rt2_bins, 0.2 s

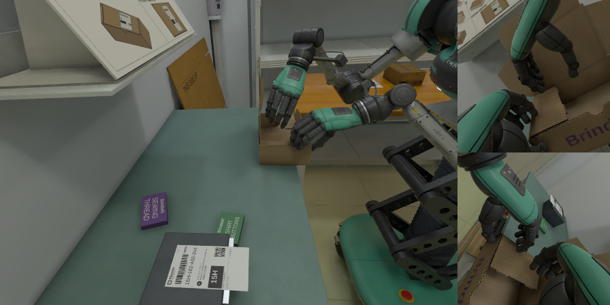R 528 9 905, 28 -3 -96, 24 97 4, 52, tips 15 13 124, 21 80 125, 4 80 125, -13 80 121, -27 83 110. L 474 78 863, 46 -7 -89, -89 -10 -45, 42, tips 16 -23 124, 22 -82 125, 2 -79 126, -13 -72 122, -27 -74 109. Base. Camera 604 647 1201, 11 -84 -54, -99 -9 -7

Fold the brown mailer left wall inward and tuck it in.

0 133 157 125 136 158 147 115 128 128 128 128 128 128 128 128 128 128 128 128 128 128 128 128 128 128 128 128 128 182 128 128 128 128 128 128 128 128 128 128 128 128 128 128 128 128 128 128
